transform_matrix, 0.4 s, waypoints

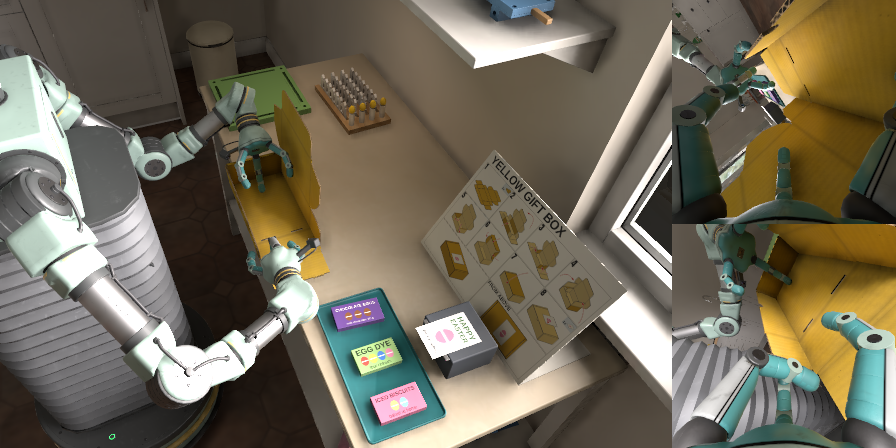R 453 -172 74, 10 96 -27, -3 -27 -96, 76, tips 0 28 102, 47 27 146, -47 28 146. L 511 -6 102, -6 -87 -49, 3 49 -87, 142, tips 0 111 127, 55 -31 146, -55 -32 147. Base. Camera 223 -961 1036, 31 60 -74, 90 -44 2
right matrix: 0.995 -0.028 0.100 0.453 -0.104 -0.269 0.958 -0.172 0.000 -0.963 -0.270 0.074; gripper: 0.076; thumb: 0.000 0.028 0.102; index: 0.047 0.027 0.146; middle: -0.047 0.028 0.146
left matrix: -0.998 0.030 -0.056 0.511 0.063 0.491 -0.869 -0.006 0.001 -0.871 -0.492 0.102; gripper: 0.142; thumb: 0.000 0.111 0.127; index: 0.055 -0.031 0.146; middle: -0.055 -0.032 0.147
base: 0.000 0.000 0.000

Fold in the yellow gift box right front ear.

right matrix: 0.996 -0.026 0.086 0.488 -0.090 -0.266 0.960 -0.150 -0.002 -0.964 -0.267 0.076; gripper: 0.075; middle: -0.047 0.027 0.146
left matrix: -0.998 0.023 -0.057 0.510 0.061 0.487 -0.871 -0.007 0.008 -0.873 -0.487 0.086; thumb: 0.000 0.114 0.125; index: 0.055 -0.032 0.146; middle: -0.056 -0.032 0.147
base: 0.001 0.000 0.000
